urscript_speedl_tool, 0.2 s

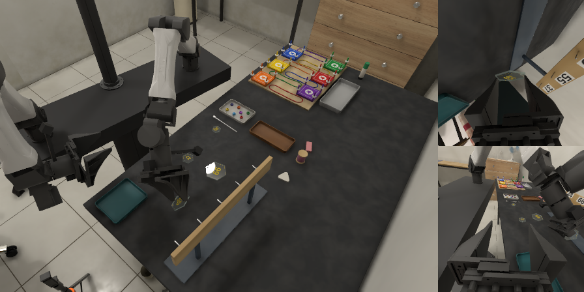R -321 623 535, 78 22 59, 61 -4 -79, 75. L -98 709 409, 14 60 -79, 71 -61 -34, 54. Camera 1547, 2 76 65, 100 -2 0

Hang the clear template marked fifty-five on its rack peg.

speedl(in_tool([0.000, 0.000, 0.000, 0.00, 0.00, 0.00]), a=5) # right
rq_move(0) # right
speedl(in_tool([-0.024, 0.037, 0.018, -0.19, -0.11, 0.69]), a=5) # left
rq_move(106) # left
